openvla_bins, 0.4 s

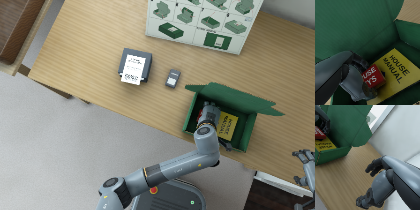R 504 222 967, 1 2 100, 5 -100 2, 70, tips 17 4 123, 28 90 124, 6 90 125, -16 90 121. L 212 55 1094, 0 17 99, -33 93 -16, 50, tips 16 -12 124, 26 -78 125, 6 -79 125, -15 -79 121. Base. Camera 1888, 0 -16 -99

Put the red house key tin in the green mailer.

128 128 128 128 128 128 186 128 128 128 128 128 128 128 128 128 128 128 128 129 128 134 128 128 128 92 128 128 128 128 128 128 128 128 128 129 128 128 128 128 128
